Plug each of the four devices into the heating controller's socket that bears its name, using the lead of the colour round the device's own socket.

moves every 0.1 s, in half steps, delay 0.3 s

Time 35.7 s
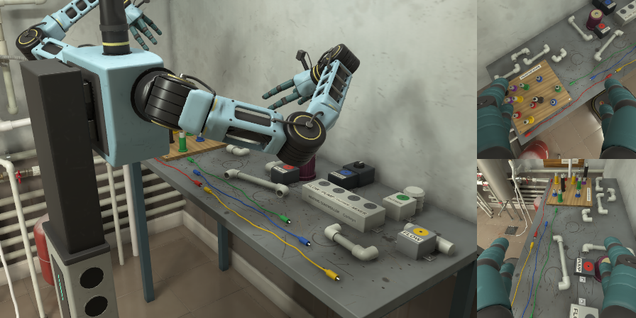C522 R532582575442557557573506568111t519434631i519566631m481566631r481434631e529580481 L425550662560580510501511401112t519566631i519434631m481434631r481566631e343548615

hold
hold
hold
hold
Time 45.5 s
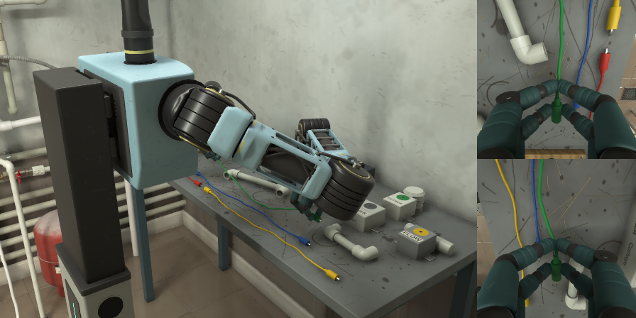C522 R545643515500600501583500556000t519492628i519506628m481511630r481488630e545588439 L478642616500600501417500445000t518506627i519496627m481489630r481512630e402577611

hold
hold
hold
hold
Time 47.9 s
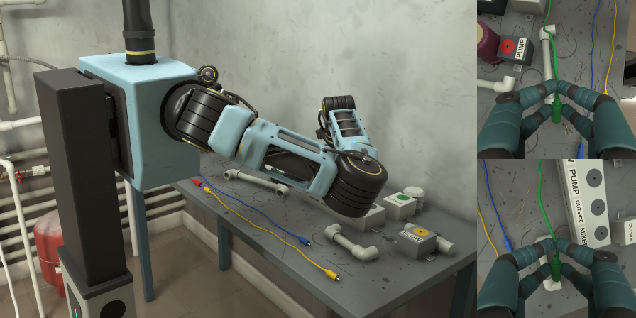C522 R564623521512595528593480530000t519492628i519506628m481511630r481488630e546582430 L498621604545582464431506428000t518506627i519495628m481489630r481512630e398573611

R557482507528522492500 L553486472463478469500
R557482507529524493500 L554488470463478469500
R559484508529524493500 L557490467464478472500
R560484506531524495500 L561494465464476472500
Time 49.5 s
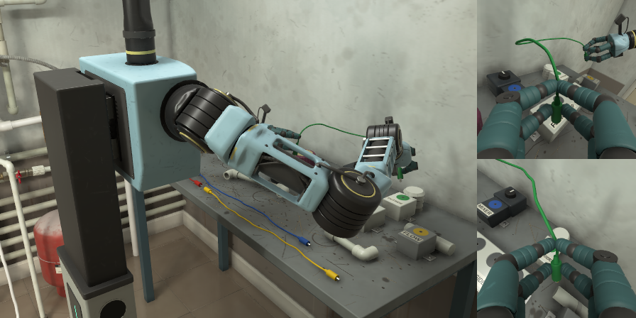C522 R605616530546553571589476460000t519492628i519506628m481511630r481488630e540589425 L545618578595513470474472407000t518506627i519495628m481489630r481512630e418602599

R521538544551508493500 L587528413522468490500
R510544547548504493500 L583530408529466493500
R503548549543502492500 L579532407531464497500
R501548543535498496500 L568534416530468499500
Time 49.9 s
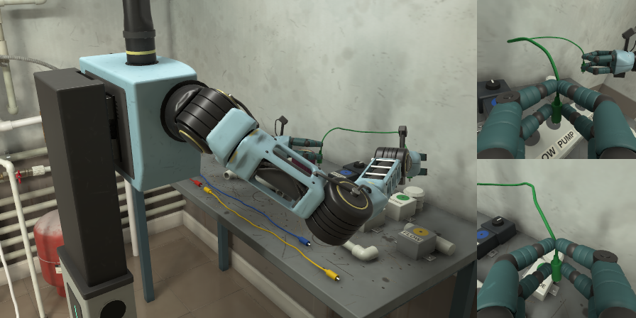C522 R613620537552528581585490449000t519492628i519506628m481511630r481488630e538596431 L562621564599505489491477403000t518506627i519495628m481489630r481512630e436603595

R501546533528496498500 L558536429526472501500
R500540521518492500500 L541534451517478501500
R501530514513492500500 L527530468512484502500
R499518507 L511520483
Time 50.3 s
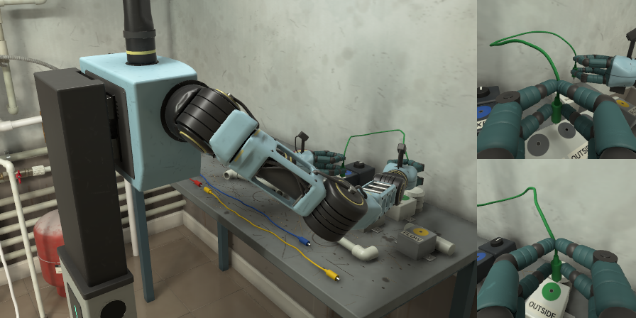C522 R614628544553508585585499447000t519492628i519505628m481511630r481488630e541596441 L575627552600503508509492401000t518506627i519495628m481489630r481512630e453607581

L504508493504496501500
R496500502500498500500
L498498499
hold
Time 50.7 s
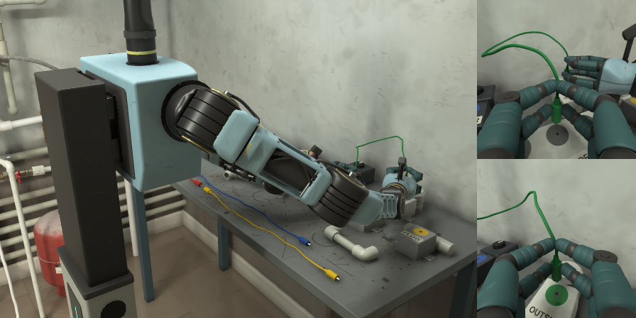C522 R615632546549503587587502450000t519492628i519505628m481511630r481488630e542595446 L578632548599504515516497401000t518506627i519495628m481489630r481512630e458608573

hold
hold
hold
hold
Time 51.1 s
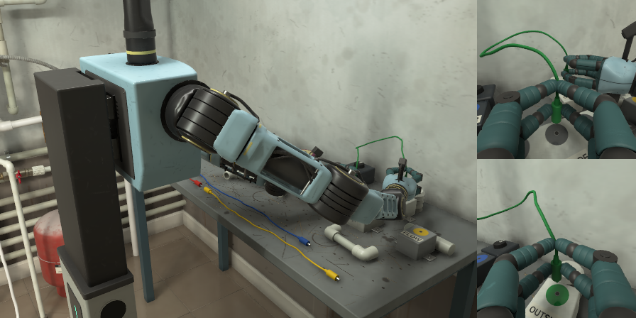C522 R615632546549504587587502451000t519492628i519505628m481511630r481488630e542594447 L579632548599504516516498401000t518506627i519495628m481489630r481512630e458608572

R493496502 L495498503
hold
R493496502
hold
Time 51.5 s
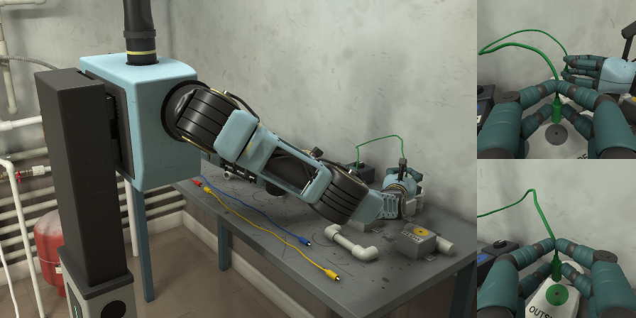C522 R615632546549504587587502451000t519492628i519505628m481511630r481488630e542594447 L579632548599504516516498401000t518506627i519495628m481489630r481512630e458608572

hold
hold
hold
hold
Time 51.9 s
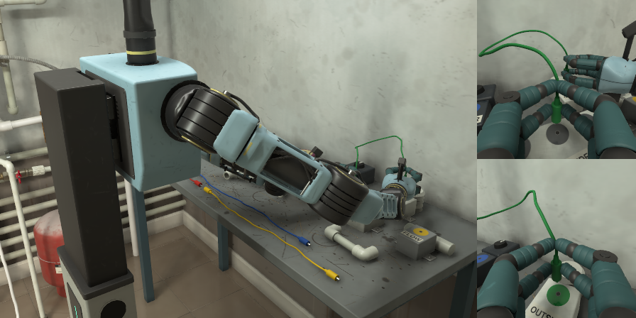C522 R614631546549504587587502451000t519492628i519505628m481511630r481488630e542595446 L578632548599504516516498401000t518506627i519495628m481489630r481512630e458608573

hold
R496504499 L497502497
R495512496 L498512496
R497522495 L500522494
R497526495 L500532497
R497528497 L498536499
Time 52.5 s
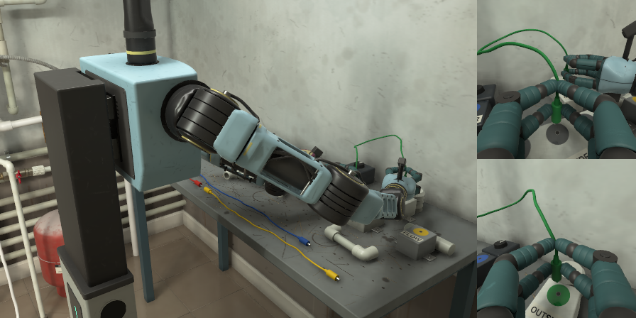C522 R614632546549504587587502451000t519492628i519505628m481511630r481488630e542595447 L578632548599504516516498401000t518506627i519495628m481489630r481512630e458608572

R497530500 L497538500
R496528502 L497534500
R496526502 L497532500
R499526502 L499530502
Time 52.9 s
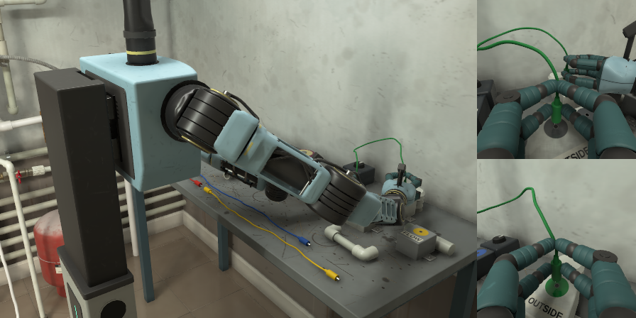C522 R614637545549504587587502451000t519492628i519505628m481511630r481488630e541596450 L579638548599503516516498401000t518506627i519496627m481489630r481512630e459608569

R500526503 L502520501
R500524503 L500520500
R500522503 L500522500
R499520502m500458467
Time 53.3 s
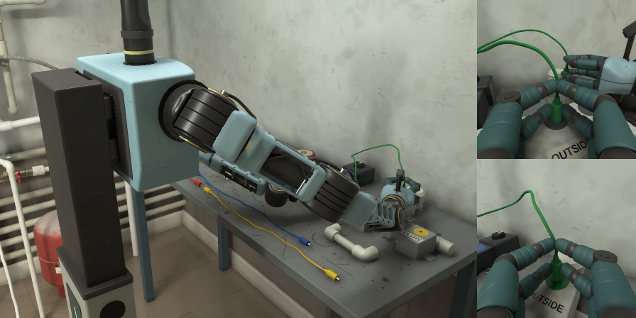C522 R614639545549503587587501451000t519493627i519504627m481512630r481488630e540597454 L578639548599502516516498401000t518506627i519496627m481489630r481512630e460608567

R499522502 L500522500
R499524502
hold
hold
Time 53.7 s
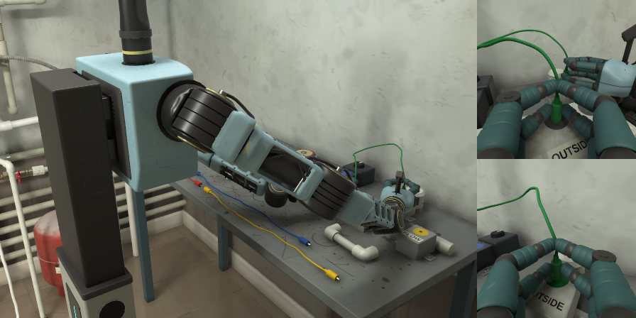C522 R614640545549502587587501451000t519493627i519504627m481512630r481488630e540597456 L578640548599502516516498401000t518506627i519496627m481489630r481512630e461608567

hold
R500512503t500521487i500469475m500460470r500540470 L502512501t501479487i500531476m500539471r500460470
R500504503t500519489i500472478m500462473r500537473 L500502500t501482490i500527480m500536476r500463475
R499502502t500512494i500480487m500471483r500529483 L500500500t501489494i500519488m500527484r500472483
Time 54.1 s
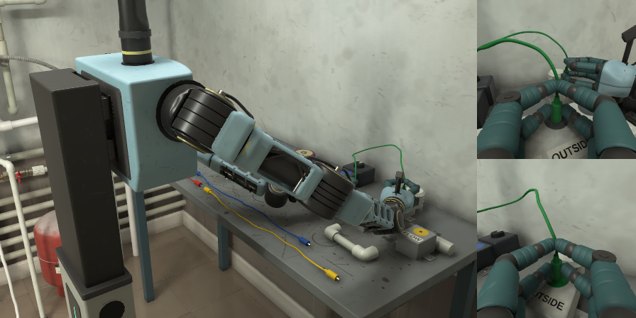C522 R614640545549502587587501451000t519493627i519504627m481512630r481489630e540597456 L578639548599502516516498401000t518506627i519496627m481489630r481512630e461608567

R500502500t500498500i500499498m500491495r500509495 Lt501503501i500501499m500508496r500491496
R497502500t500488503i500514503m500506500r500494500 L500502500t501513503i500486503m500494500r500506500
Rt500487504i500517504m500508501r500491501 Lt501515504i500483504m500491501r500508501
Rt500488503i500518504m500509501r500491501 Li500482504m500491501r500508501
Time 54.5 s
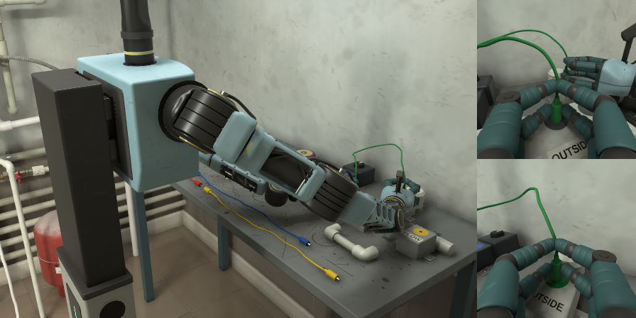C522 R614640546549503587587502451000t519491628i519505627m481513630r481487630e540597453 L579639548599503516516498401000t518508628i519495628m481487630r481513630e460609568

Rt500495501i500509502m500506501r500494501 L497498500t500505501i500490502m500494501
Rt500499500i500502500m500502500r500498500 Lt500501500i500498500m500498500r500502500
hold
Rm500499500r500501500 Lm500501500r500499500
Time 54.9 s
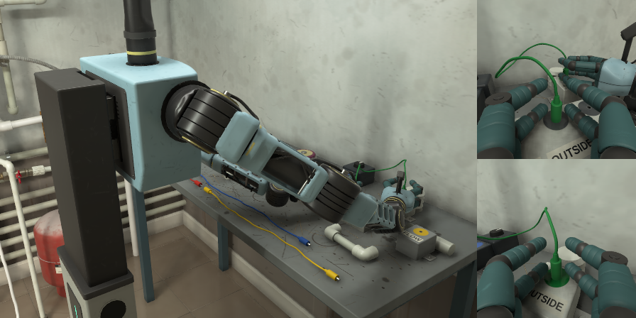C522 R614641546549504587587502451026t519479631i519522631m481521631r481479631e540597453 L579640548599504516516498401027t519521631i519478632m481479631r481521631e460609568

R496498499i500499500 L494498500
R491492489497500500500 L482492503500504500500i500501500
R483486477493498499500 L462486507502510501500
R466478466487496500500 L438480518503518503500
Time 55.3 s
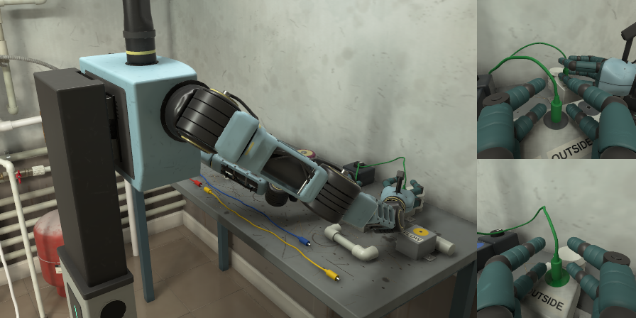C522 R614640546549504587587502451025t519479631i519521631m481520631r481480631e540597453 L579640548599504516516498401025t519521631i519479631m481479631r481520631e459609568

R453474460481494497500 L419476528505526507500
R438474458473490498500 L401478542507532511500
R430474459467486498500 L392478553508538515500
R426476461462484499500 L389480560510542519500e408422627
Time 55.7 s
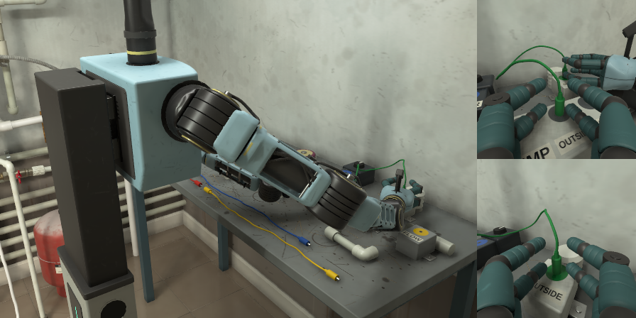C522 R611638541548509587588499452024t519479631i519520631m481520631r481480631e541596441 L571637550600506508508499400025t519521631i519480631m481480631r481520631e452609579

R425478462460482500500 L389482563512542520500e417400619
R425482465459482499500 L391486567512542526500e420392603
R425484468459482499500 L393488567512540529500e416400581
R424488472459482499500 L396490569514538530500e416406562
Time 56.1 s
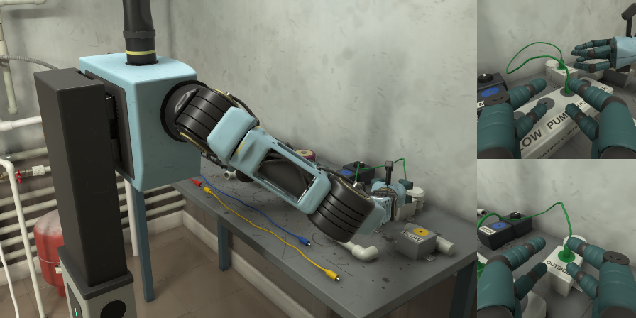C522 R598634534541529587591489461024t519479631i519520631m481520631r481480631e540591426 L552634559597517484483505402025t519521631i519480631m481480631r481520631e437599599

R424488475459482499500 L398490568515536531500
R424492478459480499500 L401492568516534534500
R424494478459480499500 L402492566517532535500
R427496478459480499500 L406492564519530537500
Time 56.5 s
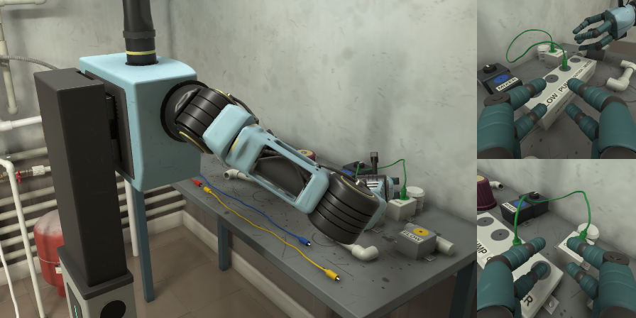C522 R587633529533548581594480474024t519479631i519520631m481520631r481480631e539585417 L535633570588534467462508408024t519521631i519480631m481480631r481520631e423583611

R429496479460480498500 L409494564519528537500
R430498480462478499500 L413496562520526538500
R432500479460478500500 L416498562522524539500
R433500480462478502500 L419500562523522541500
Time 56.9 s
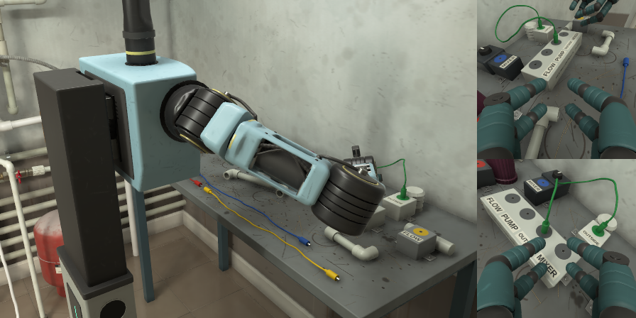C522 R576633526526563573596475487024t519479631i519520631m481520631r481480631e539580414 L521633578575552459448508415024t519521631i519480631m481480631r481520631e411574613

R435502481462478502500e514484514 L423500560523520541500
R436502483462478502500 L424502559526518540500
R438504484462476502500 L425504557526516540500
R440506484462476502500 L425506557529516540500
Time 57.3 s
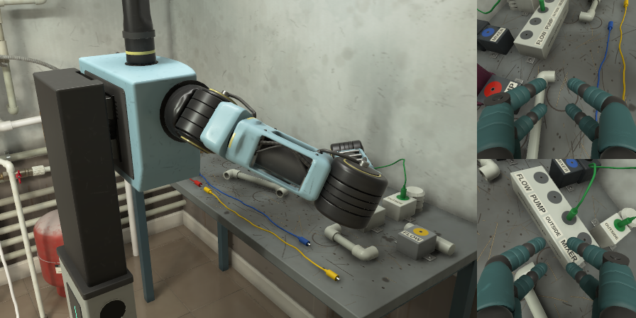C522 R565633522518577561597474504024t519479631i519520631m481520631r481480631e540577415 L508633588557571458436505423024t519521631i519480631m481480631r481520631e405568613

R439508485462476502500 L425508557529516540500
R439510485462476502500 L424510559530516539500
R439514485461476503500 L421512559533514538500e494484500
R439516485461474503500 L415514559534514537500e490482499
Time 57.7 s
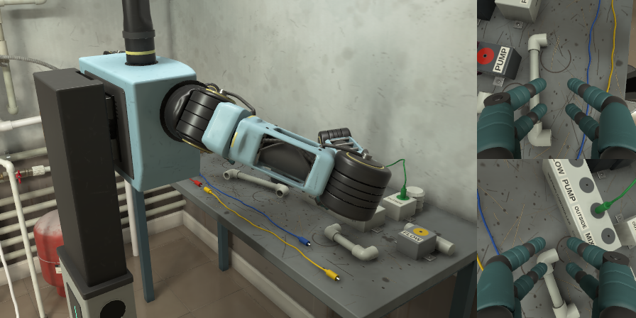C522 R554635519510590543595478524024t519479631i519520631m481520631r481480631e543576418 L494635598533588467428501431024t519521631i519480631m481480631r481520631e402565613

R438520487461474503500 L411518561534514534500e483488496
R439526485459474502500 L407522560534512531500
R442530488459474502500 L407528557534512528500
R454534490463478503500 L417534548530512523500
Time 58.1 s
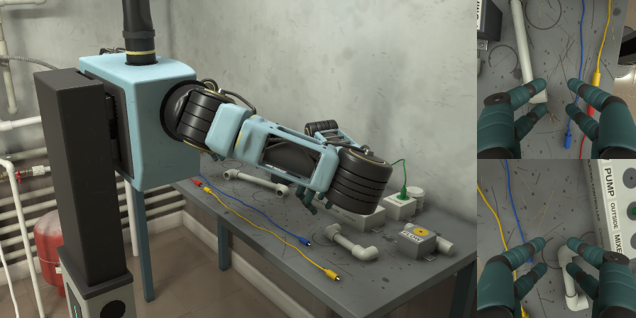C522 R544638516503597524590487541024t519479631i519520631m481520631r481480631e546577426 L480638608514597482423499437024t519521631i519480631m481480631r481520631e400562613

R464536493469482503500 L434538538524510518500
R475534495477486502500 L455536525518508513500
R485530496484490500500 L471530512512506508500
R493520496490494499500 L485520505507504504500
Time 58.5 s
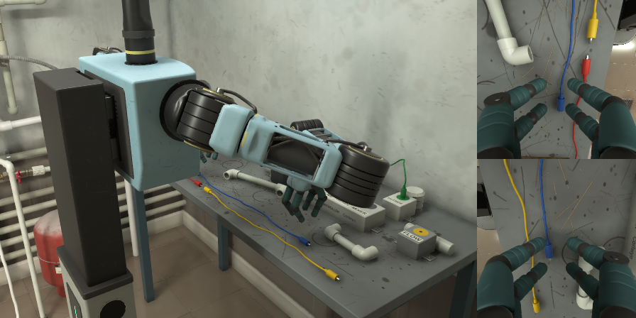C522 R537643515501600504584497554024t519479631i519520631m481520631r481480631e548580436 L467643616501600496419499441024t519521631i519480631m481480631r481520631e395562611

hold
hold
hold
hold
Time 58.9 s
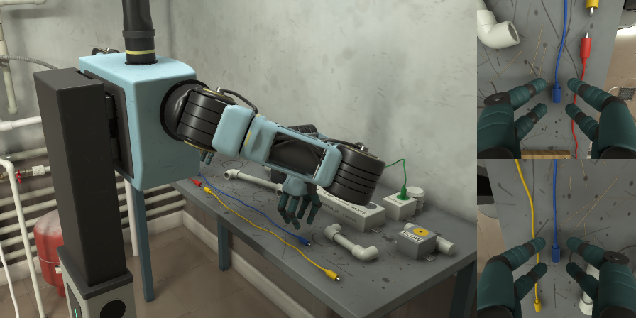C522 R535647514501600498582501557024t519479631i519520631m481520631r481480631e548582440 L465647618499600500418499443024t519521631i519480631m481480631r481520631e394563611

L500498497
hold
R503502497 L502498494
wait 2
R501500496
hold
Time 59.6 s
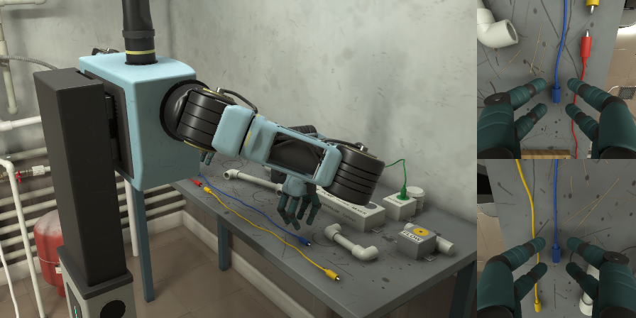C522 R536647514501600498582501557024t519479631i519520631m481520631r481480631e548582440 L465647618499600501418499443024t519521631i519480631m481480631r481520631e395563611

hold
hold
R498506499502500501500 L498506499
R498512496503498500500 L498512499501500498500
R498522496504498501500 L497522497
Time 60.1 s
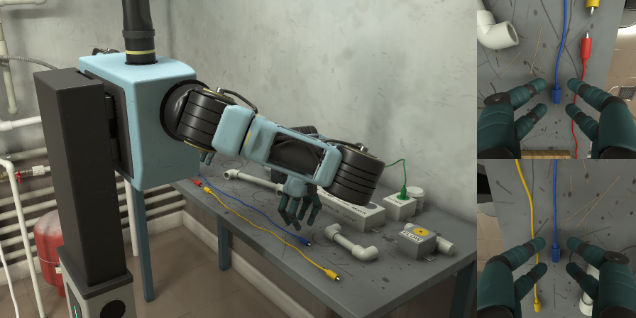C522 R536647514501600498582501557024t519479631i519520631m481520631r481480631e548582440 L465647618499600501418499443024t519521631i519480631m481480631r481520631e395563611

R498530496 L497530497500500497500
R498536496 L497536497
R498538496 L498540499
R498534496 L498536499
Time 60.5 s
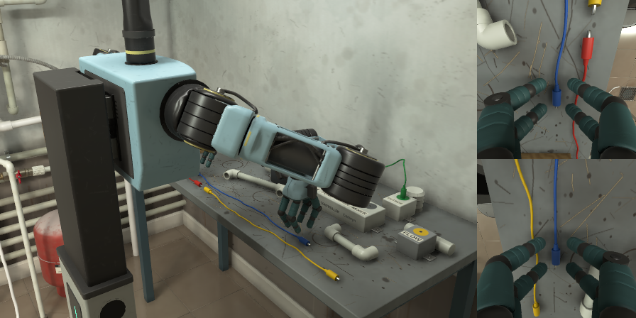C522 R536650514500600499582500557024t519479631i519520631m481520631r481480631e547583439 L465650618499600501418500443024t519521631i519480631m481480631r481520631e395564611

R500528497 L498530499
R498520499 L497520497
R498514499 L497512497
hold
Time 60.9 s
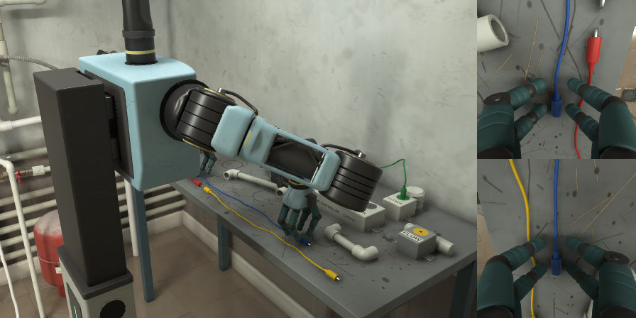C522 R536656514500600500582500557024t519479631i519520631m481520631r481480631e546585439 L465657618500600500418500443024t519521631i519480631m481480631r481520631e397565612

hold
hold
Rt500505500i500495500m500495500r500505500 Lt500495500i500505500m500505500r500495500
hold
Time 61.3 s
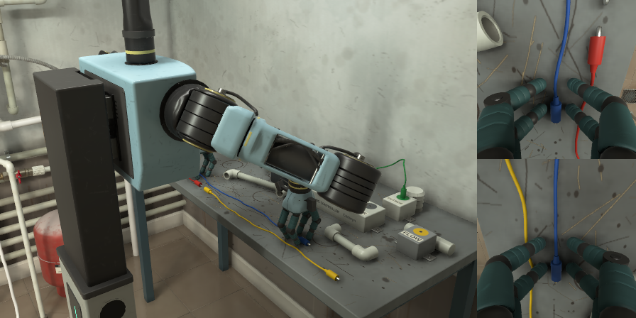C522 R536658514500600500582500557024t519479631i519520631m481520631r481480631e546586440 L464658618500600500418500443024t519520631i519480631m481480631r481520631e397565612

Rt500505500i500495500m500495500r500505500 Lt500495500i500505500m500505500r500495500
Rt500505500i500495500m500495500r500505500 Lt500495500i500505500m500505500r500495500
Rt500505500i500495500m500495500r500505500 Lt500495500i500505500m500505500r500495500
Rt500507497i500489496m500489496r500511496 Lt500488495i500517493m500517493r500482492
Rt500516492i500476487m500475486r500526486 Lt500479488i500532480m500532480r500467479
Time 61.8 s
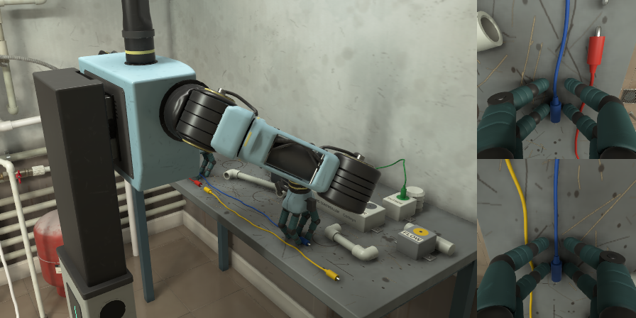C522 R536658514500600500582500557014t519484631i519515631m481515631r481485631e546586440 L464658618500600500418500443016t519516631i519484631m481485631r481515631e397565612

Rt500520488i500469479m500466478r500534478 Lt500475484i500536473m500540471r500459471
Rt500522487i500468477m500462473r500539473 Lt499476485i500535473m500541469r500458468
Rt500525484i500465471m500458467r500543466 Lt500475483i500536470m500542466r500457465
hold
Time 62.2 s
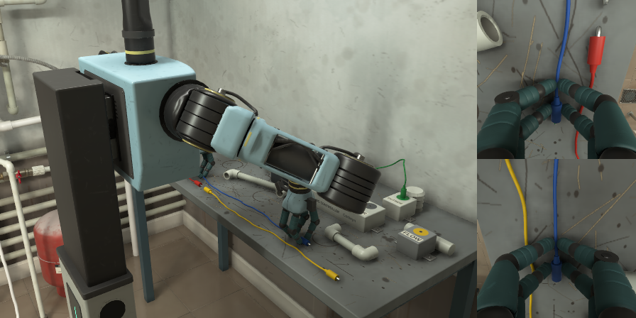C522 R536658514500600500582500557000t519492629i519506628m481512630r481488631e546586440 L464658618500600500418500443000t519508628i519493628m481488630r481512631e398566612

R500496497 L501496498t500475484
R500492497 L501492498i500536471
R500486497 L501486498
R498478499 L500478497
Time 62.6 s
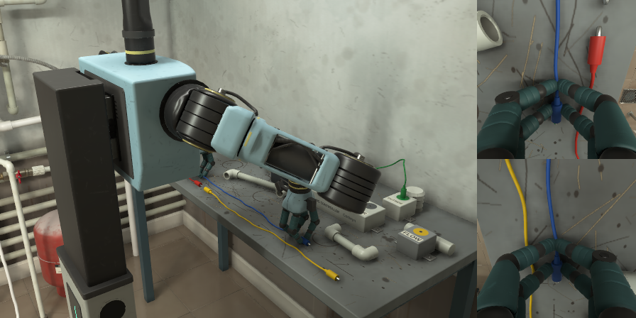C522 R536657514500600500582500557000t519494628i519504627m481512630r481489630e546586440 L464658618500600500418500443000t519507628i519494628m481489630r481512631e398565612

R497468500 L500466494
R495458503 L502458491
R492450506 L505448488
R492446509 L506444487
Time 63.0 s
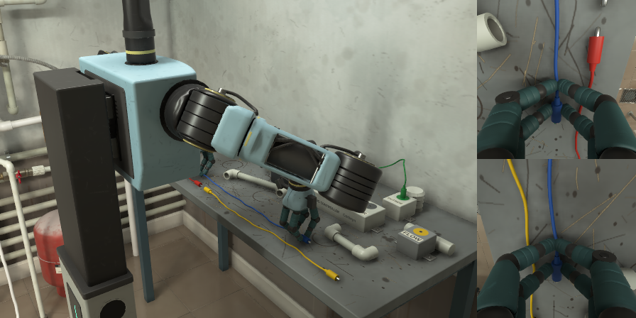C522 R536654514500600500582500557000t519494628i519504627m481512630r481489630e546585439 L465654617500600500418500443000t519507628i519494628m481489630r481512631e396565612

R491448508 L508448488
R494456508 L506456490
R495470503 L504470493
hold
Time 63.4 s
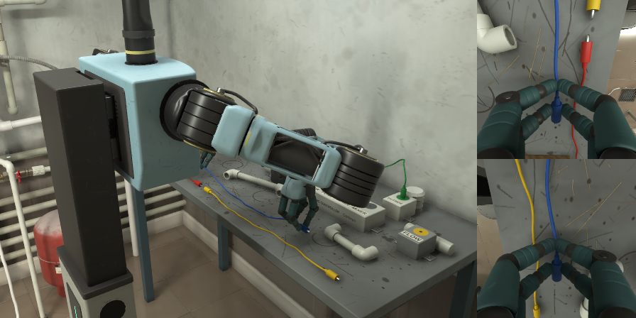C522 R535646515500600500582500557000t519494628i519504627m481512630r481489630e548582440 L466646616500600501418500443000t519507628i519494628m481489630r481512631e394563611

hold
hold
L500498497
hold
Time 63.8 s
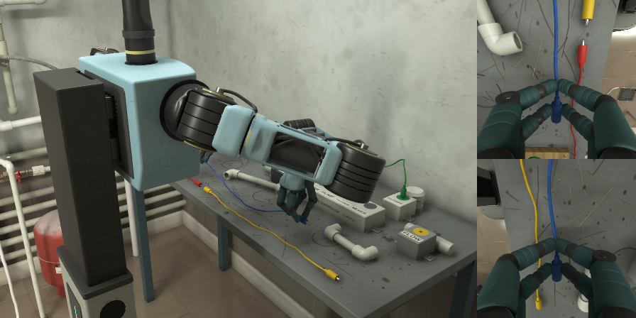C522 R534643516500600500582500557000t519494628i519504627m481512630r481489630e548581441 L466643615500600500418500443000t519507628i519494628m481489630r481512631e394562611

R500492500503500500500 L504490495
R500480503504500501500 L510476495498500499500
R505466504509504502500 L525458492494498498500
R509452505512506505500 L543442492491494495500
R519442506519510506500 L566432493485490490500
R532434506525514508500 L589428497480486480500e547488516
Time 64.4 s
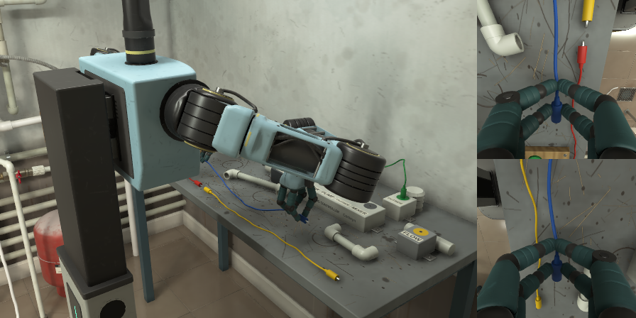C522 R534640517500600502582499557000t519494628i519504627m481512630r481489630e548580440 L468640615500600499418500443000t519507628i519494628m481489630r481512631e394562611

R543436505531516510500 L602432500477482475500
R550442503535518511500 L608440503473480470500
R555450500535520511500 L604450504473480467500
R557458498537522513500 L600458506473478464500
